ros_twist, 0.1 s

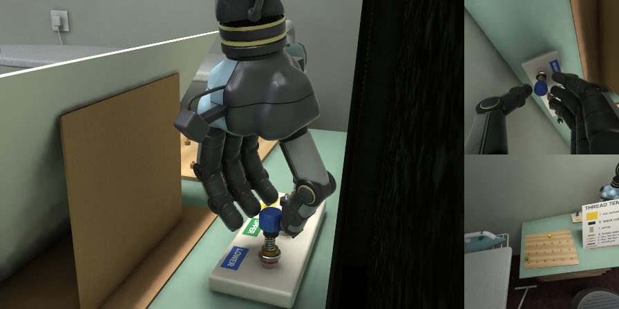R 785 -121 856, 10 17 -98, -85 52 0, 35, tips 0 -30 175, 30 27 178, 0 28 178, -30 27 178. Camera 843 -566 1077, -21 92 -34, 97 23 2

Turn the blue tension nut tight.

twist: {linear: {x: 0.005, y: -0.006, z: -0.003}, angular: {x: 0.00, y: 0.00, z: -0.08}}
gripper: {position: 0.024}
thumb: {thumb_x: 0.000, thumb_y: 0.035, thumb_z: 0.000}
index: {index_x: 0.000, index_y: -0.015, index_z: 0.000}
middle: {middle_x: 0.000, middle_y: -0.015, middle_z: 0.000}
ring: {ring_x: 0.000, ring_y: -0.015, ring_z: 0.000}
